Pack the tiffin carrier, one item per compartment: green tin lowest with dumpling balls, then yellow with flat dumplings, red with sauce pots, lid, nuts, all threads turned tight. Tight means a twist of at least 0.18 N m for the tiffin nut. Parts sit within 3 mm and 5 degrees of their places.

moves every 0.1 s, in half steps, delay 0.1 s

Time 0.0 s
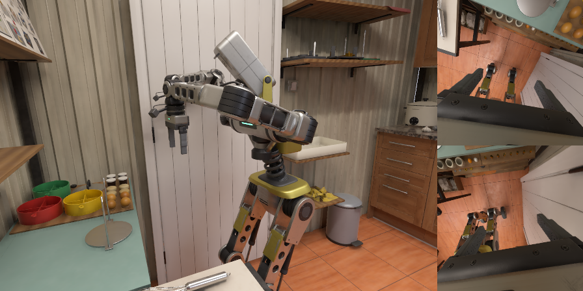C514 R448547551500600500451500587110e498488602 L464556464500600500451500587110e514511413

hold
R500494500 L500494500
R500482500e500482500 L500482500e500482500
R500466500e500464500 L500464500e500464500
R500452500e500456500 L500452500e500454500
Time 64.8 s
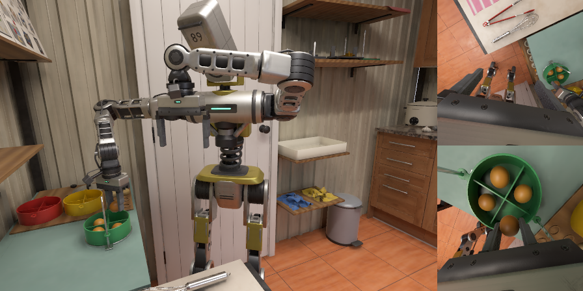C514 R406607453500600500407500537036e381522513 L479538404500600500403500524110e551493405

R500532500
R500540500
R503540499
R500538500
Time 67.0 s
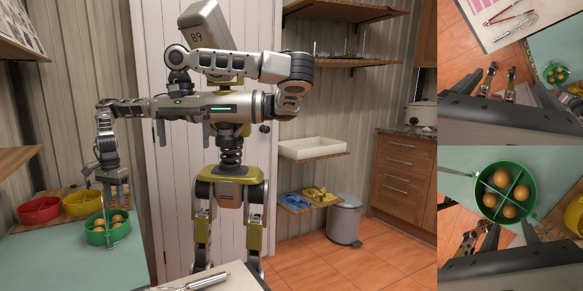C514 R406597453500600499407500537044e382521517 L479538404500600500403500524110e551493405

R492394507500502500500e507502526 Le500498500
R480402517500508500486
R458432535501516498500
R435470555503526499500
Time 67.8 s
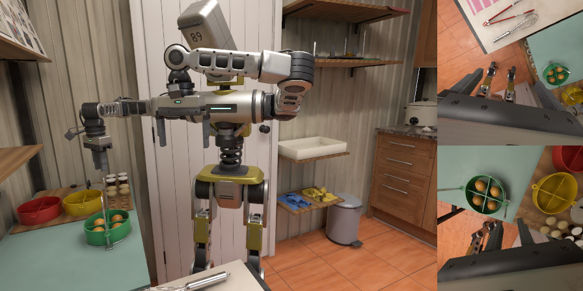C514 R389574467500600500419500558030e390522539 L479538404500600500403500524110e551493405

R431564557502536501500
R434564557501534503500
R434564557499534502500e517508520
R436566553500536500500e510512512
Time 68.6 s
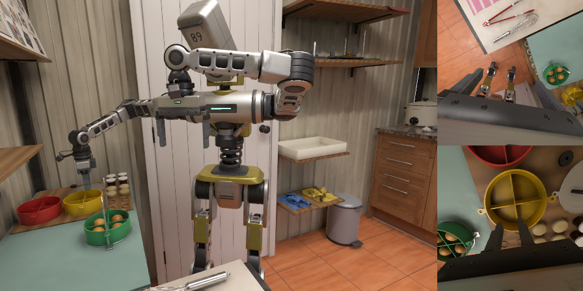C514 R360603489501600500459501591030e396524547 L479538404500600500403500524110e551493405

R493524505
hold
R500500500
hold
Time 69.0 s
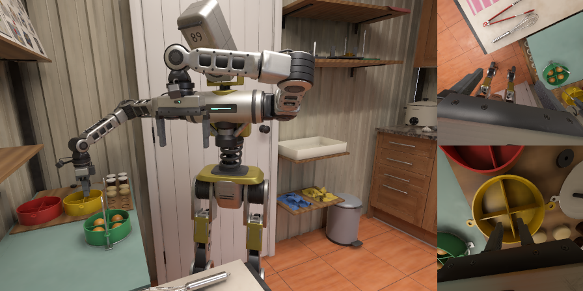C514 R358609492500600500461500592030e395524545 L479538404500600500403500524110e551493405

hold
hold
R500514500
R500528500
R500534500498502499500e494510490
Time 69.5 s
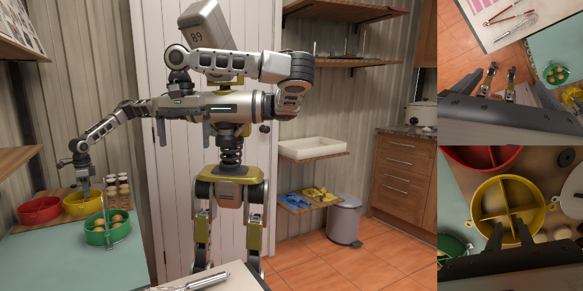C514 R358612492500600500461499592030e394524544 L479538404500600500403500524110e551493405

R500534500
R500532500500500500500
R500526500
R500514500
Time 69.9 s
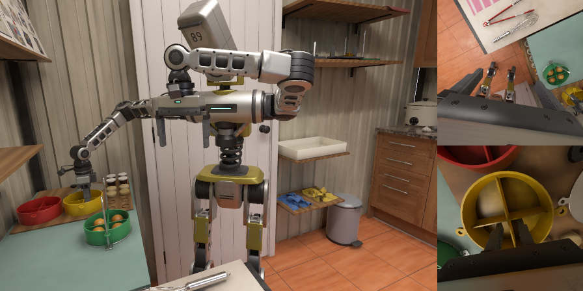C514 R358619492500600500461500592030e393525542 L479538404500600500403500524110e551493405

R500504500
hold
R500500500500500500470
hold
hold
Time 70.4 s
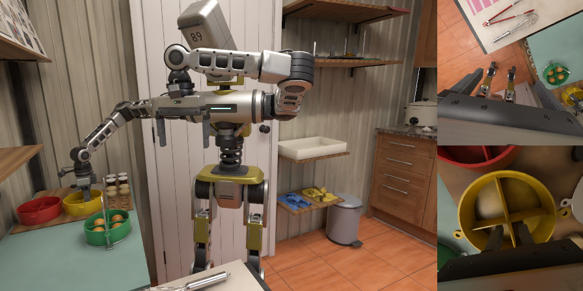C514 R358620492500600500461500592016e392525541 L479538404500600500403500524110e551493405

hold
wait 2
R500476500
R500448500
R501422498e522494531
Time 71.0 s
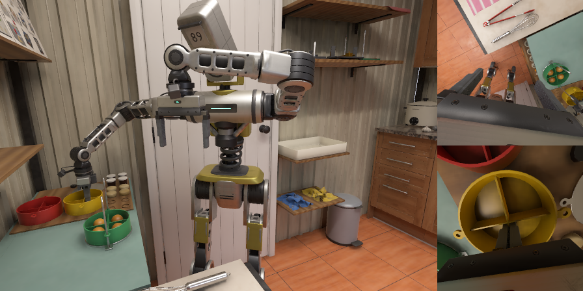C514 R358618492500600500461500592002e393525542 L479538403500600500403500524110e551493405

R504406496e522494529
R511400487e518496522
R520402478
R529408465
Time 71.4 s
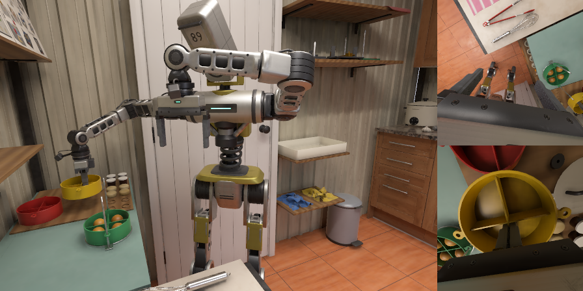C514 R359599490500600500461500592002e397524548 L479538404500600500403500524110e551493405

R538416454
R548428444
R554436437e477502471
R555442434e473506464
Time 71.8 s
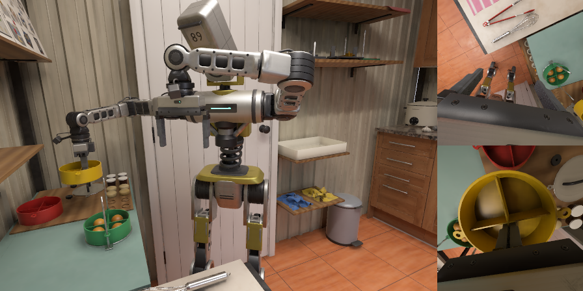C514 R367580481500600500461500592002e396522547 L479538404500600500403500524110e551493405

R556444432
R559446431
R561450432
R560454429
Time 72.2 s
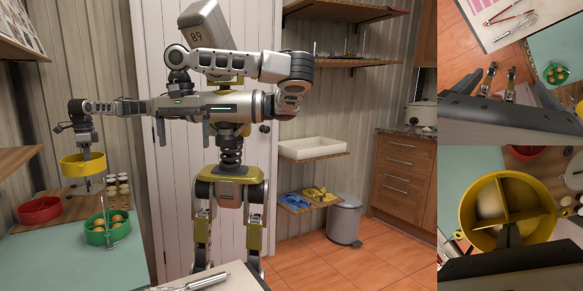C514 R380568467500600500461500592002e390522538 L479538404500600500403500524110e551493405

R562460426
R564476425
R563498427
R549538442
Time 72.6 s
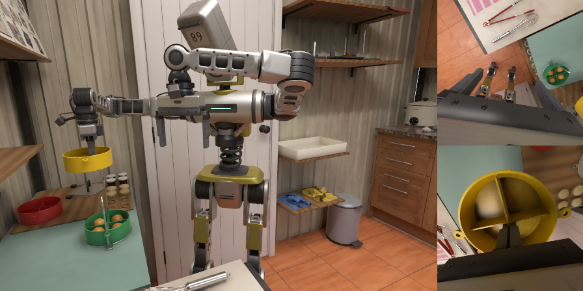C514 R393560451500600500461500592002e383519521 L479538404500600500403500524110e551493405

R532574462
R516592481
R506592492
R501572498
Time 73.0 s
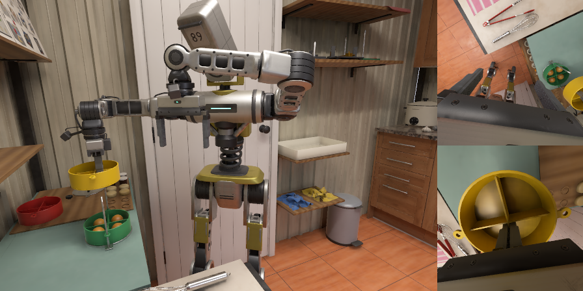C514 R402576442500600501461500592002e380520510 L479538404500600500403500524110e551493405

R499550502
R499524502
R499508502
hold
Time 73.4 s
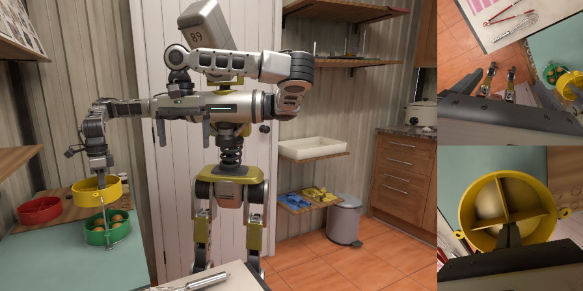C514 R402585442500600500461500592002e380520510 L479538404500600500403500524110e551493405

hold
hold
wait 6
R511498505
R522498509499500502500
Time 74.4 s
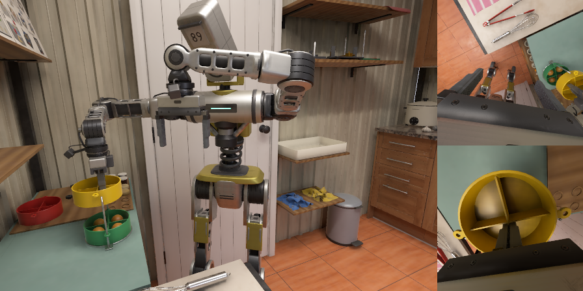C514 R402585442500600500461500592002e380520510 L479538404500600500403500524110e551493405

R519500507
R509504504
R502510501
R500514500
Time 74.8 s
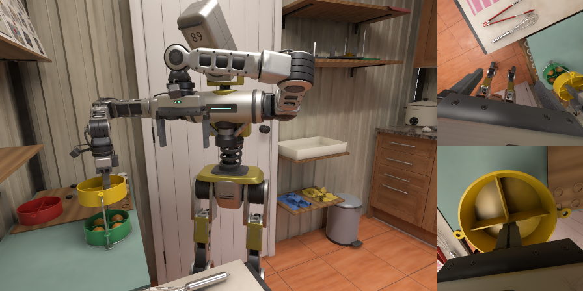C514 R405586443499600500461500592002e381520510 L479538404500600500403500524110e551493405

R500516500
R500516500
R500514500
R500512500
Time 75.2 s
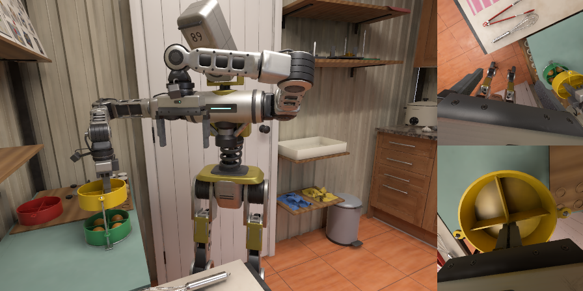C514 R405589443500600500461500592002e380521510 L479538404500600500403500524110e551493405

R500510500
R500508500
hold
hold
